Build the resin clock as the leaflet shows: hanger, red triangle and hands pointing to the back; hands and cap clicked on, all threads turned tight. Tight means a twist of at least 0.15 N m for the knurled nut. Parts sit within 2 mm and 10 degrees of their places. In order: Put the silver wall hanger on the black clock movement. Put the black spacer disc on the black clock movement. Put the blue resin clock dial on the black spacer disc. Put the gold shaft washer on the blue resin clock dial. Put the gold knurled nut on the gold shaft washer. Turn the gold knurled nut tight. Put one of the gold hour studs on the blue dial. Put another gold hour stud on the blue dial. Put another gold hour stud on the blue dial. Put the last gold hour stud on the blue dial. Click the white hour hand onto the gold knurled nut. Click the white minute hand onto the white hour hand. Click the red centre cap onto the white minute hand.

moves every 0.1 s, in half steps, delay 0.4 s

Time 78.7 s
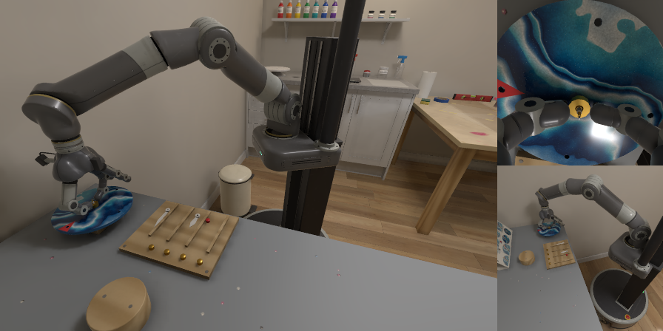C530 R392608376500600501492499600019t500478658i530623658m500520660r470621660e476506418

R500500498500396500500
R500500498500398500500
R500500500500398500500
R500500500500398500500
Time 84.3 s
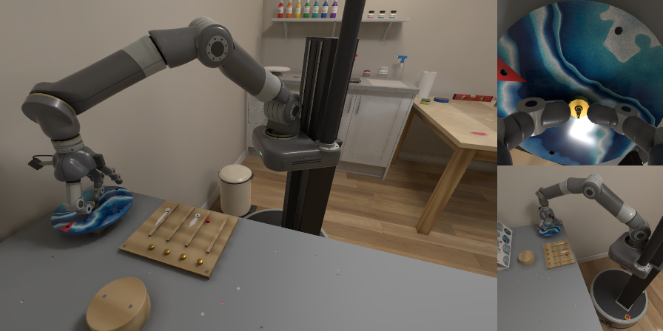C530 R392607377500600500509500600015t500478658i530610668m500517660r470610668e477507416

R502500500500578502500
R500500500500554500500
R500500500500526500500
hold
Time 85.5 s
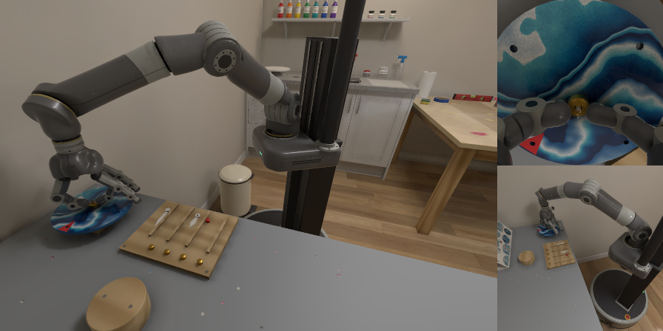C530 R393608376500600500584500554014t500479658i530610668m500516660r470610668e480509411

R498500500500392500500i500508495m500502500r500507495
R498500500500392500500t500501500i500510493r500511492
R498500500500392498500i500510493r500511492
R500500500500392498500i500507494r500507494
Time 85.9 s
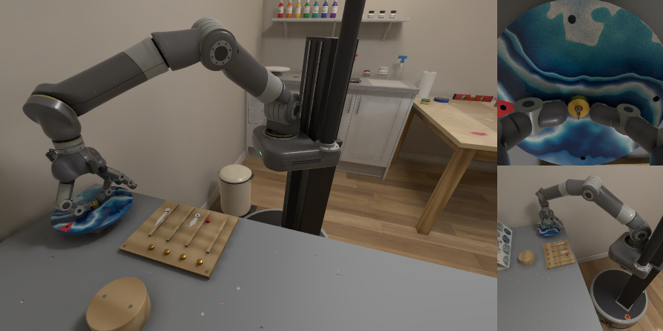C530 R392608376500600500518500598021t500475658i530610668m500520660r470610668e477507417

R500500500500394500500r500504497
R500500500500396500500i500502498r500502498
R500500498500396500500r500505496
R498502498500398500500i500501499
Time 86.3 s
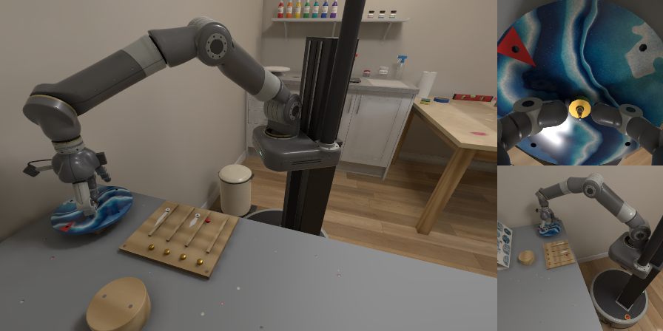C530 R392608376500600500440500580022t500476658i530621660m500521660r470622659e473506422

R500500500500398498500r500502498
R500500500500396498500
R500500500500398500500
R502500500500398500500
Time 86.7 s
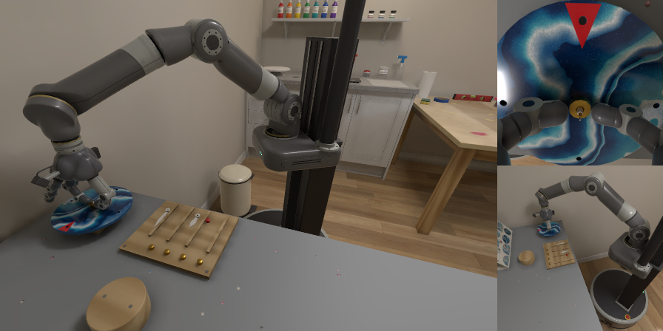C530 R392608376500600500401499511022t500476658i530624657m500522660r470624658e470506427

R502500500500398500500
R500502500500398500500
R500500500500398500500
R502500500500398500500
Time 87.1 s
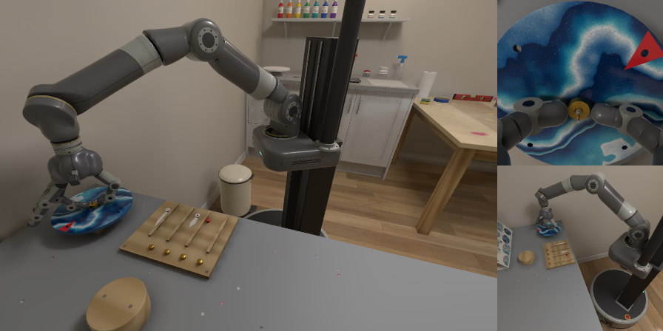C530 R392608376500600500422500437022t500476658i530624657m500522660r470625657e467506431

R502500500500398500500
R500502500500398500500
R500502500500398500500
R502502502502398500500
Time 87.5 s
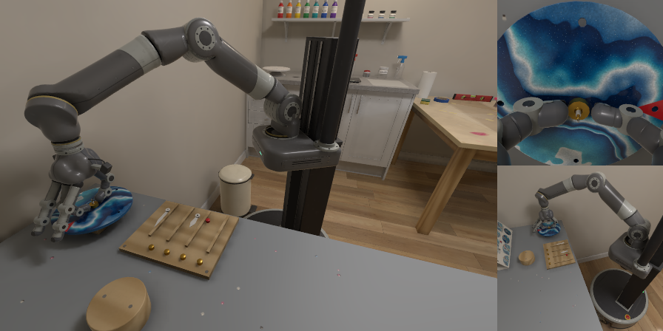C530 R392608376500600500491500400022t500476658i530624657m500522660r470625657e464507436

R502500502502398500500
R500500500500398500500e484510521
R500502500500396500500e472520538
R500502502500402500500e464530547
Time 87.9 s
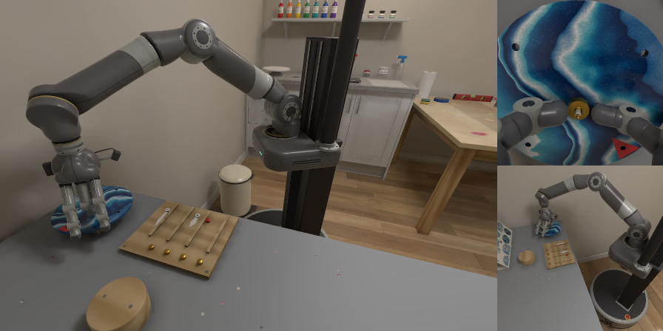C530 R392609376500600500564500423022t500476658i530624657m500522660r470625657e462508439

R500500502500422498500e470528538
R500500500500444498500
R502500498500472500500
hold
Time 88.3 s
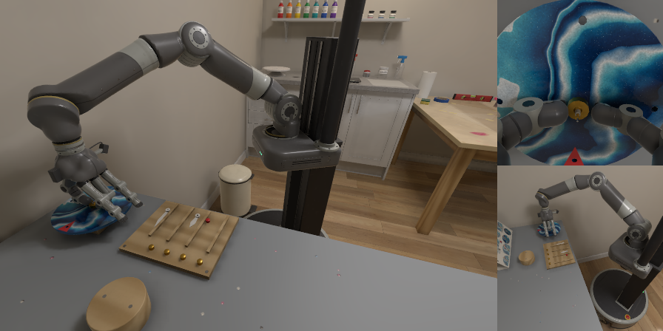C530 R393609376499600500600501492022t500476658i530624657m500522660r470625657e456512447

R500500502500500500500
hold
R500500500
Rm500495500
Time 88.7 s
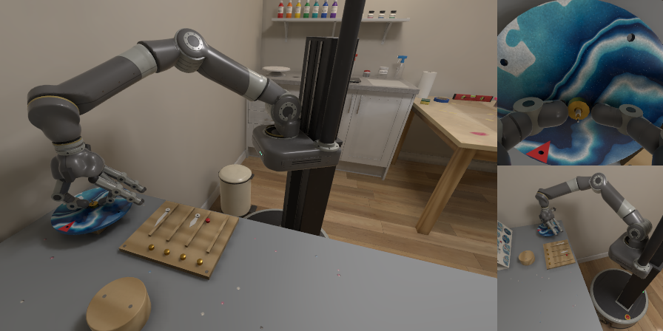C530 R393609376500600500596500527022t500476658i530624657m500522660r470625657e454514449

hold
Rm500495500
Rt500501500m500499500
Rt500506498i500496503m500492496r500496504
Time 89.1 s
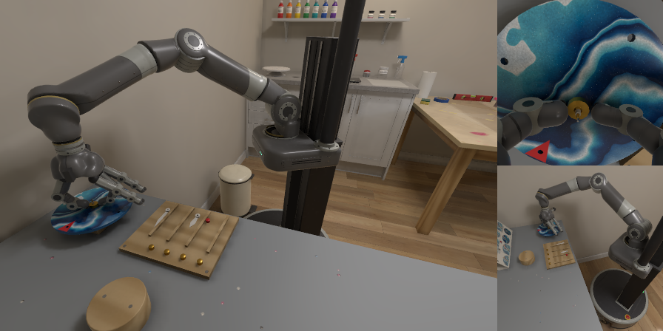C530 R393609376500600500596500527021t500476658i530624657m500521660r470625657e454514449

Rt500511495i500494505m500485491r500493506
Rt500513493i500492506m500481488r500493506
Ri500492506m500482490r500492506
Rt500513494i500492506m500481490r500492506
Ri500492505r500492506
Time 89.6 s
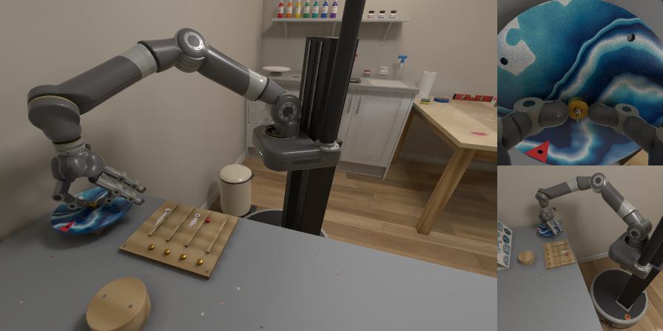C530 R393609376500600500596500527016t500477657i530621659m500517659r470622660e454514449

Ri500492505r500492505
Ri500492505m500481489r500492505
Ri500493504r500493504
Ri500506496r500510493
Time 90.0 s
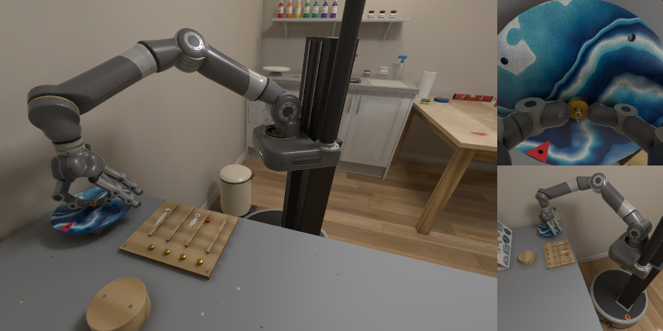C530 R393609376500600500596500527015t500478658i530611667m500517659r470612667e454514449

Ri500512492
Rr500512492
Ri500510493r500511491
Ri500507495r500509492
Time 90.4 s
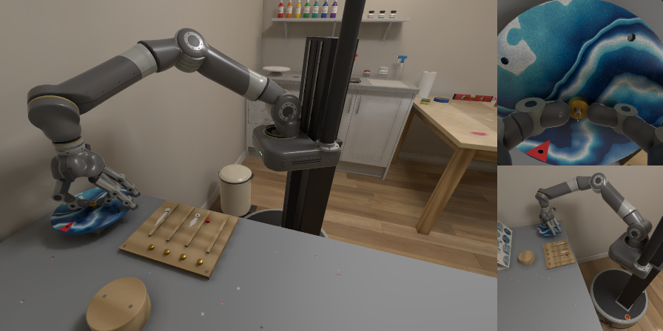C530 R393609376500600500596500527015t500478658i530605670m500517659r470606671e454514449

Ri500506496r500504496
Ri500505496r500504496
hold
hold
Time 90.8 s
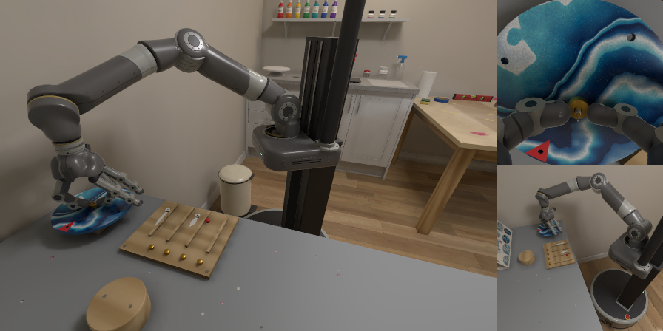C530 R393609376500600500596500527015t500478658i530619661m500517659r470620661e454514449

hold
R500502500500524500500
R500502500500550500500
R502502500500576500500e520480474
R500502500500598500500e536468453
R500502500500606500500
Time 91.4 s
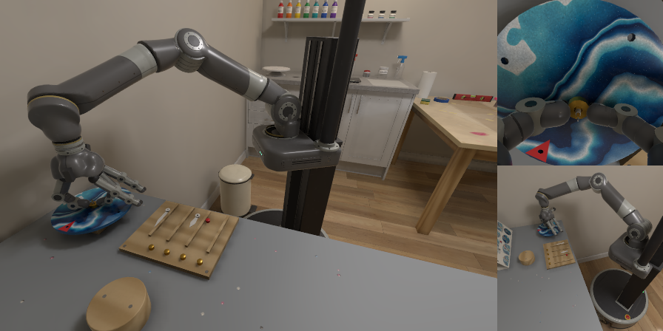C530 R393609376500600500598500520015t500478658i530624657m500517659r470620662e454514449

R500502500500606500500
R500502500500604500500
R500502500500602500500
R502502500500604500500
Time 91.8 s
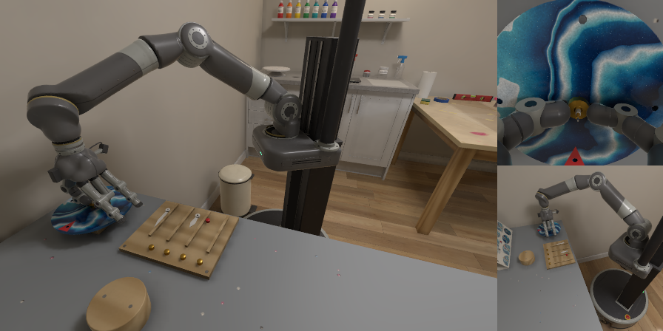C530 R392609376500600500589500454015t500478658i530624657m500517659r470619662e460509442

R502502500500604500500
R502502500500604500500
R502502500500604500500
R502502500500604500500
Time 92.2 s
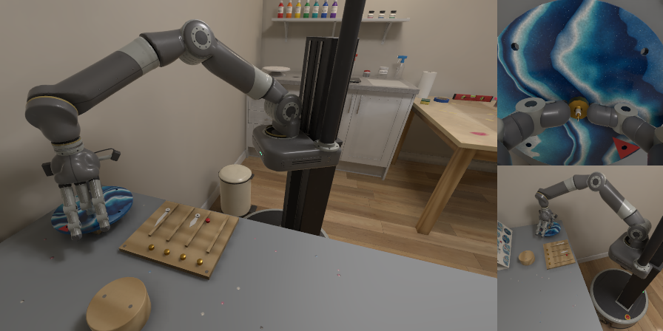C530 R392609376500600500529500404015t500478658i530624657m500517659r470619662e462508438

R502502500500602500500
R502502500500602500500
R502502500500604500500
R502502498500604500500
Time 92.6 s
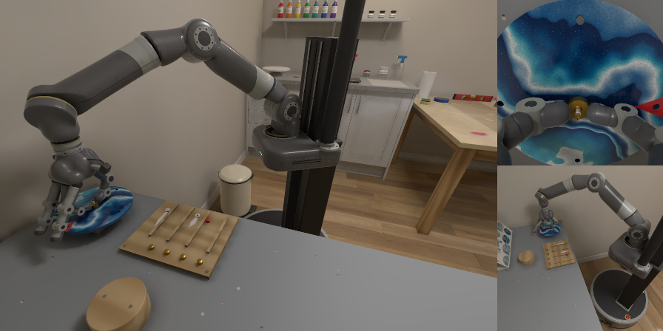C530 R392609376500600500452500412015t500478658i530624657m500517659r470619662e465507433

R502502498500604500500
R502502498500604502500
R502502500500602502500
R502502500500604500500
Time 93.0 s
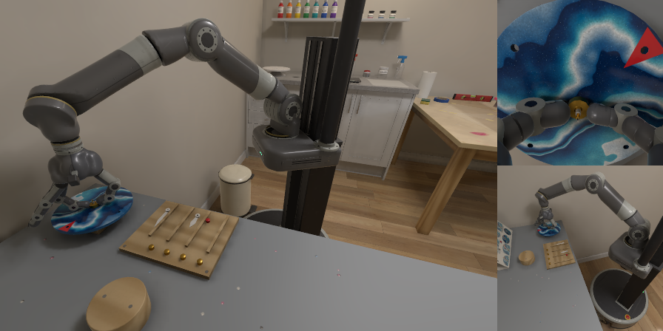C530 R392609376500600500404500473015t500478658i530624657m500517659r470619662e468506429

R502502500500606500500
R502500500500608500500
R502500498500608500500
R502502498500608500500
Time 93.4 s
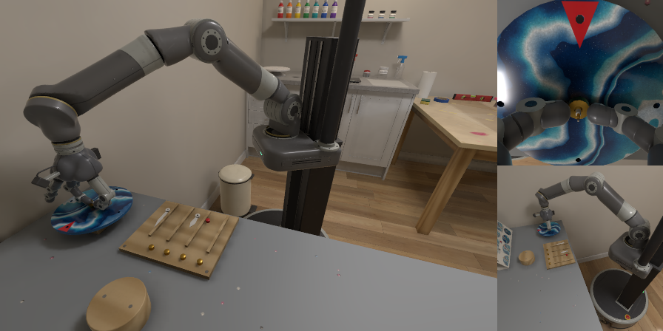C530 R392609376500600500413500550015t500478658i530624657m500517659r470619662e471506424

R502502500500608500500
R502502500500608500500
R502502498502608500500
R502502498502608500500
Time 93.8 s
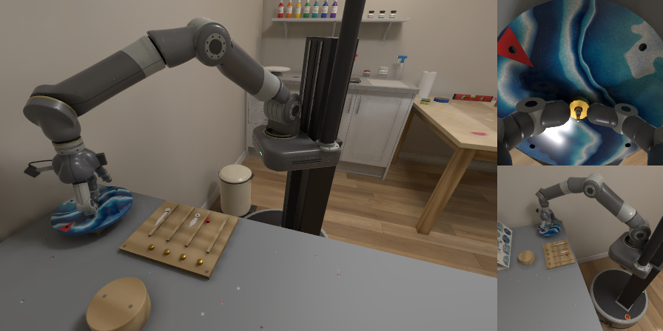C530 R392609376500600500478500598015t500478658i530624657m500517660r470619662e475507419

R502502498500608500500
R500502500500602500500
R500502500502580500500
R500504502502554500500
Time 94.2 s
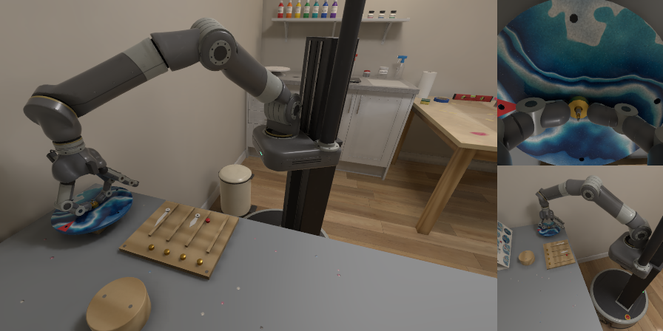C530 R393609376500600500558500582015t500478658i530624657m500517660r470619662e479508413

R500504502500528500500
hold
hold
R500504502502480500500t500511494i500502498m500483490r500504497
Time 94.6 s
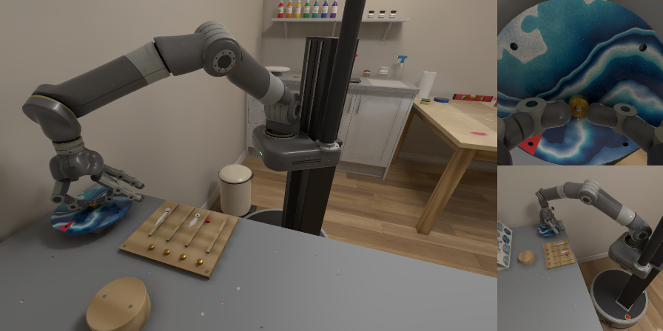C530 R393608376500600500594500534014t500479657i530624657m500516659r470619662e481511409

R501504504502456500500t500505498i500501499m500492496r500502498
R501504504500430500500t500499500i500499500m500500501r500499500
R499504504500408500500t500498500i500499501m500502500r500499501
R498506502500398498500t500497500m500503500
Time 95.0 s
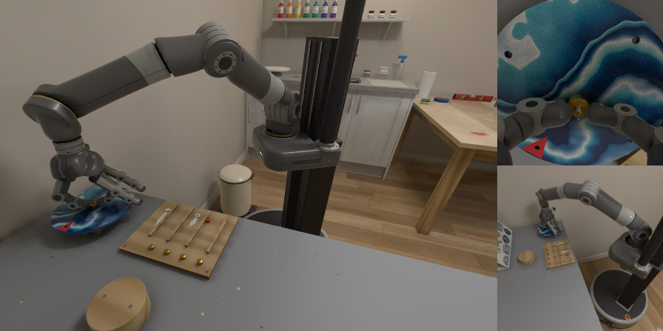C530 R393608376500600500593500536014t500479657i530624657m500516659r470620661e482511409

R498506502500396498500
R498502500500396500500t500498500r500499501
R498498500500398502500
R498498500500398500500
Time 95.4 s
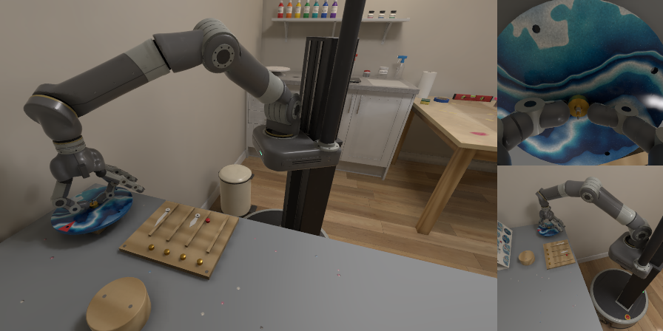C530 R393609376500600500555500584018t500477657i530624657m500518660r470621660e479508413

R498500500500400498500t500501500
R498500498500400500500
R500498498500400500500m500501500r500501499
R500498500500400500500r500502498
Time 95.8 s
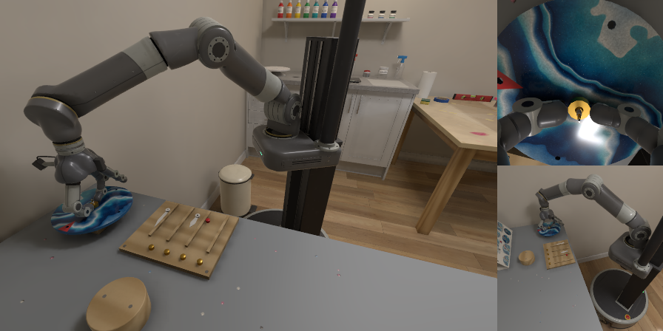C530 R392609376500600500479500598021t500475657i530624657m500520660r470620661e475507419

R500500500500404500500m500501500
R500500500500422498500
R500500500500448498500t500500501r500505496
R500500500500474500500
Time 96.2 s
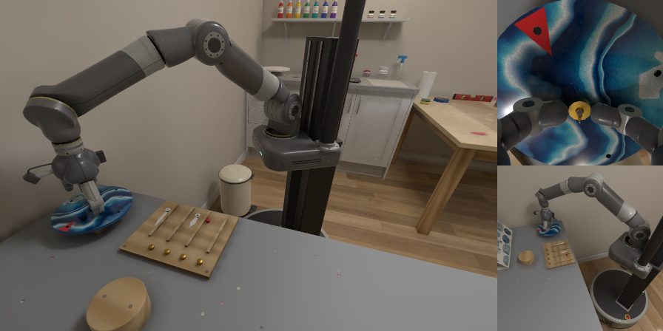C530 R392609376500600500416499555021t500476657i530624657m500521660r470619662e472506423

hold
Rr500504496
hold
Rt500504500m500496500
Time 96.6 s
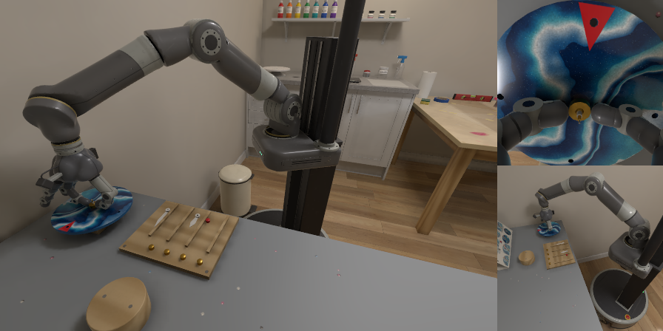C530 R392609376500600500401500515022t500476658i530624657m500521660r470621661e470506426

Rt500505500m500495500
Rt500505500
Rt500501499m500496498r500504497
Rt500506496i500496504m500489494r500501499
Rt500510493i500493506m500482489r500496503
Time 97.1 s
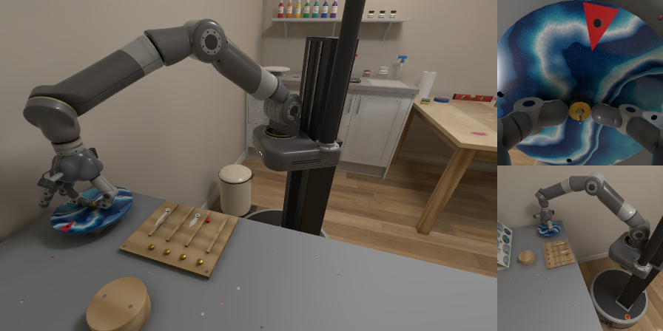C530 R392609376500600500401500515019t500478658i530624657m500520660r470621661e470506426

Rt500511493i500493506m500480489r500492506
R500500500t500512493i500492506r500492506
Rt500512494i500492506r500492506
Ri500492506m500480489r500492505
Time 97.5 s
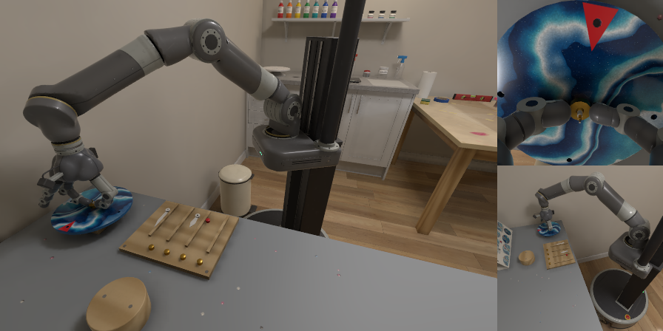C530 R392609376500600500401500515016t500479658i530623659m500518659r470622660e470506426

Ri500492505r500492505
Ri500492505r500492505
Ri500492505r500492505
Ri500509494r500508495
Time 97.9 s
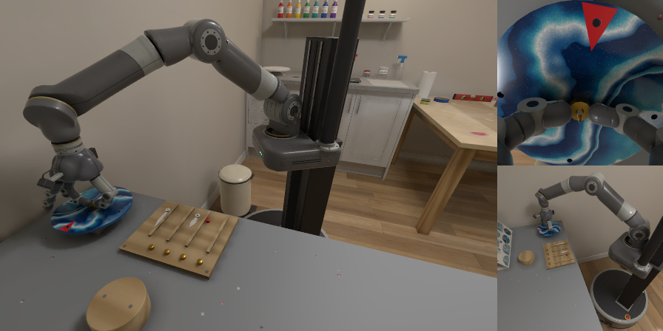C530 R392609376500600500401500515015t500480658i530613666m500518659r470612667e470506426

Rt500512493i500512492r500512492
Ri500512492r500512492
Ri500511491r500511491
Rr500508493
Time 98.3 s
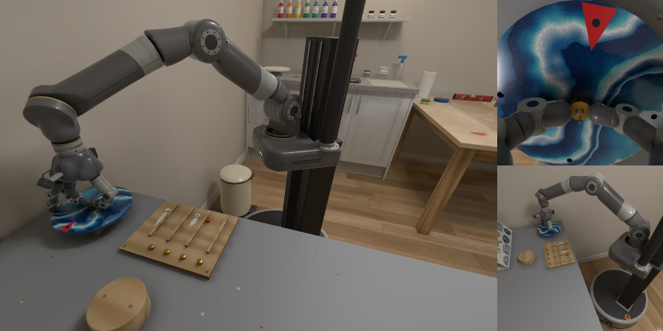C530 R392609376500600500401500515015t500480658i530605671m500518660r470605671e470506426

Ri500506494r500504496
Ri500505495
hold
hold
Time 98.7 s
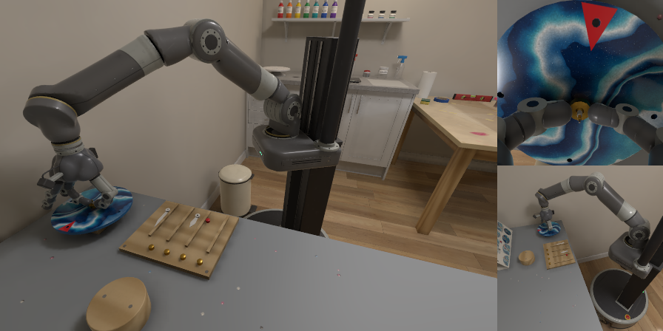C530 R392609376500600500401500515015t500480658i530620661m500518660r470619662e470506426

hold
R500502500500522500500
R500502500500548500500
R500502502500574500500
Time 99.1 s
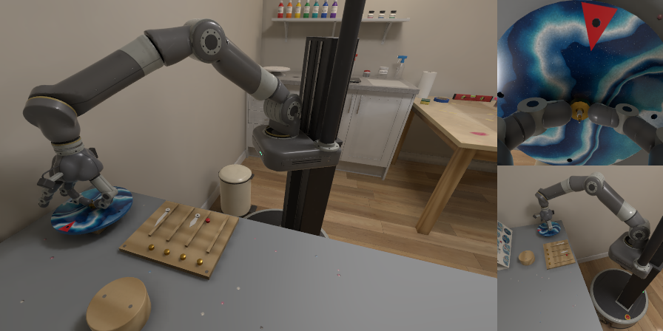C530 R392609376500600500401500515015t500480658i530626655m500518660r470618662e470506426

R500502502500596500500
R502502502500606500500
R502502502500610500500
R502502502500612500500
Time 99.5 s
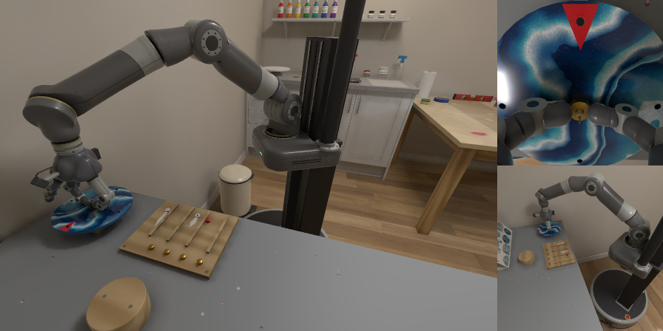C530 R392609376500600500411500547014t500480657i530626655m500517659r470618663e471506424

R502502502500612500500
R502504500502612500500
R502506500502610500500
R500508500500590500500
